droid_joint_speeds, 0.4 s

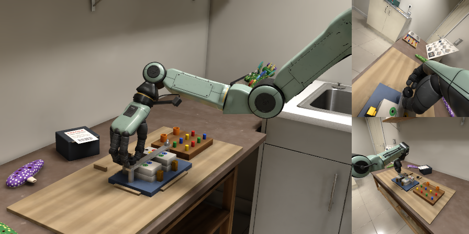R joints -31 34 66 34 -86 -67, 551 431 906, 0 0 -100, -18 98 0, 36, tips 19 29 148, 30 83 150, 8 84 150, -13 48 79. Torso joints 713. Base. Camera -459 1140 1477, 71 -62 -33, -64 -76 5

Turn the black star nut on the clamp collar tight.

[0.00, -0.03, 0.06, -0.02, 0.01, 0.07, 0.79, 0.001, 0.009, 0.001, 0.000, -0.021, 0.000, 0.000, -0.014, 0.000, 0.000, 0.000, 0.000, 0.000, 0.000, 0.000, 0.000]
